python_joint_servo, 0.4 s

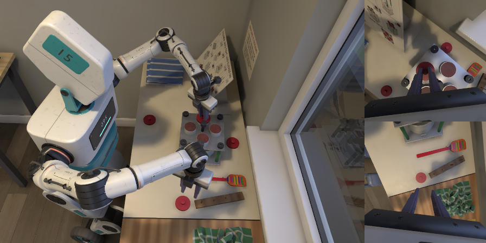R joints 127 17 -125 77 -50 80 145, 519 -121 193, 0 0 -100, 98 -17 0, 40. L joints 117 44 -106 98 98 -94 111, 492 266 178, 11 18 -98, 87 -50 1, 18. Torso joints 254. Base. Camera 558 -571 1172, -12 61 -78, 97 25 5
right.servo_j([2.217, 0.305, -2.183, 1.342, -0.879, 1.397, 2.525])
right.gripper.move(0.040)
left.servo_j([2.043, 0.768, -1.856, 1.713, 1.708, -1.649, 1.935])
left.gripper.move(0.018)
torso.move(0.254)
base.move(0.000, 0.000, 0.000)

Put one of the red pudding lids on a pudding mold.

right.servo_j([2.216, 0.303, -2.182, 1.337, -0.877, 1.400, 2.523])
left.servo_j([2.038, 0.767, -1.856, 1.706, 1.713, -1.651, 1.929])
left.gripper.move(0.000)
torso.move(0.253)
